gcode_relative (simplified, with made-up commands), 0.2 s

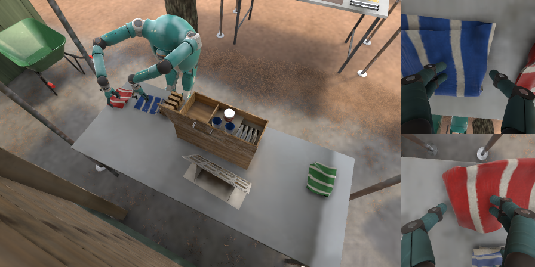R 573 -269 38, 1 -1 -100, -99 -11 -1, 79, tips 0 -49 146, 12 47 147, -12 48 147. L 463 -81 34, -1 -2 -100, 9 -100 1, 79, tips 0 49 146, 12 -48 147, -12 -47 147. Base. Camera 1235 861 1382, -43 -23 -87, -42 91 -3

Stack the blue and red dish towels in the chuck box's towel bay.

T1 G91 G1 X-0.6 Y-0.1 Z-11.2 A0.5 B0.2 C0.5 S79.8
T2 G91 G1 X-0.9 Y0.7 Z-8.7 A0.0 B0.0 C0.0 S79.9
